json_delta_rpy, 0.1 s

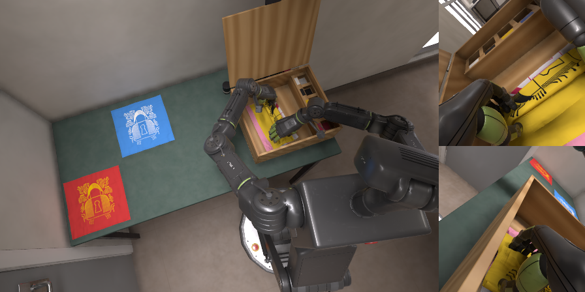R 383 40 28, 2 1 -100, -23 97 1, 53, tips 13 14 124, 21 82 125, 4 81 125, -12 83 121, -28 85 110. L 555 85 29, -1 0 -100, -21 98 0, 24, tips 15 -30 124, 20 -67 125, 4 -70 125, -12 -64 121, -28 -66 109. Base. Camera -19 338 1194, 32 -1 -95, -12 -99 -3

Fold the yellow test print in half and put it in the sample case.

{"right": {"grip": 0.57}, "left": {"grip": 0.58, "thumb": {"thumb_x": -2.0, "thumb_y": 12.0, "thumb_z": 0.0}, "index": {"index_x": 0.0, "index_y": -1.0, "index_z": 1.0}, "middle": {"middle_x": 0.0, "middle_y": 0.0, "middle_z": 1.0}, "ring": {"ring_x": 1.0, "ring_y": -1.0, "ring_z": 1.0}, "little": {"little_x": 1.0, "little_y": 1.0, "little_z": 0.0}}}
